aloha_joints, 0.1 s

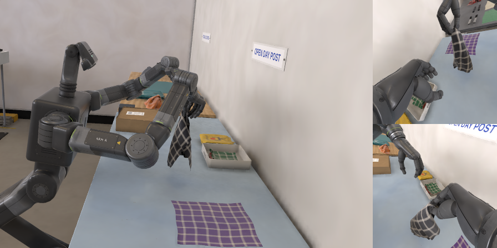R joints 94 23 -41 84 87 -87 22, 530 -22 327, -17 38 -91, 73 67 14, 0, tips 15 37 125, 20 51 126, 4 47 126, -13 47 122, -27 49 109. L joints 104 49 -59 91 101 -83 5, 522 186 306, -3 -16 -99, -72 69 -9, 45, tips 15 -16 124, 21 -77 125, 4 -77 125, -13 -77 122, -27 -79 109. Torso joints 202. Base. Camera 361 -1386 674, 12 95 -28, 99 -10 10
[1.818, 0.856, -1.029, 1.594, 1.767, -1.450, 0.089, 0.47, 0.015, -0.016, 0.124, 0.021, -0.077, 0.125, 0.004, -0.077, 0.125, -0.013, -0.077, 0.122, -0.027, -0.079, 0.109, 1.636, 0.394, -0.713, 1.473, 1.522, -1.518, 0.388, 0.00, 0.015, 0.037, 0.125, 0.020, 0.051, 0.126, 0.004, 0.047, 0.126, -0.013, 0.047, 0.122, -0.027, 0.049, 0.109, 0.202, 0.000, 0.000, 0.000]

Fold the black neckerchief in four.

[1.775, 0.890, -1.011, 1.614, 1.821, -1.469, -0.021, 0.47, 0.015, -0.017, 0.124, 0.021, -0.077, 0.125, 0.004, -0.077, 0.125, -0.013, -0.077, 0.122, -0.028, -0.079, 0.110, 1.649, 0.378, -0.710, 1.450, 1.559, -1.550, 0.263, 0.00, 0.017, 0.059, 0.117, 0.020, 0.039, 0.121, 0.005, 0.042, 0.123, -0.013, 0.048, 0.122, -0.028, 0.049, 0.109, 0.202, 0.000, 0.000, 0.000]
